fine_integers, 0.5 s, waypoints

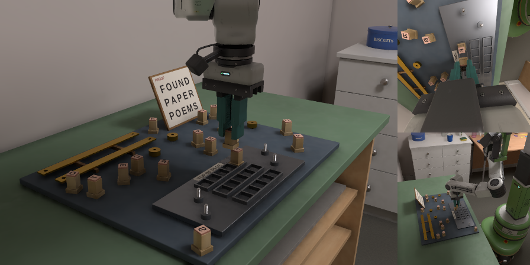R 622 39 106, 0 0 -100, -99 13 0, 16. Base. Camera 335 718 385, 43 -83 -36, -89 -46 0
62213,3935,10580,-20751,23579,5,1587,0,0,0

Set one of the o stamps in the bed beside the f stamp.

62222,4018,6962,-20613,23631,-18,0,-4,11,5
